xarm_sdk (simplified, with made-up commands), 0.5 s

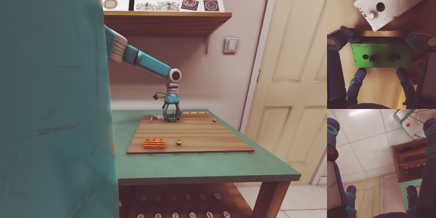R 274 -390 1247, 0 0 -100, 0 100 0, 126, tips 0 -73 123, 72 0 123, 0 72 123, -72 0 123. L 454 552 832, -1 0 -100, -28 96 0, 73, tips 0 43 123, 43 0 123, 0 -43 123, -43 0 123. Base. Head 60 16. Camera 124 80 1037, 49 83 -27, 86 -51 0
right.set_servo_cartesian([273.7, -389.7, 1246.6, 180.0, -0.1, -180.0])
right.set_gripper_position(850)
right.move_thumb(0.0, -72.6, 123.2)
right.move_index(72.4, 0.0, 123.3)
right.move_middle(0.0, 72.4, 123.3)
right.move_ring(-72.4, 0.0, 123.3)
left.set_servo_cartesian([453.8, 552.4, 831.7, -180.0, -0.8, -163.6])
left.set_gripper_position(492)
left.move_thumb(0.0, 43.3, 123.1)
left.move_index(43.4, 0.0, 123.1)
left.move_middle(0.0, -43.2, 123.0)
left.move_ring(-43.0, 0.0, 123.0)
base.move(0.0, 0.0, 0.0)
head.move(59.5, 15.9)

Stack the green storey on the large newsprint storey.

right.set_servo_cartesian([273.8, -389.6, 1246.6, 180.0, -0.1, -180.0])
right.move_ring(-72.3, 0.0, 123.3)
left.set_servo_cartesian([453.3, 552.1, 830.5, -180.0, -0.7, -163.6])
left.set_gripper_position(294)
left.move_thumb(0.0, 25.1, 120.3)
left.move_index(21.0, 0.0, 119.2)
left.move_middle(0.0, -19.7, 118.3)
left.move_ring(-19.5, 0.0, 118.3)
base.move(-0.1, 0.0, 0.0)
head.move(59.4, 16.0)
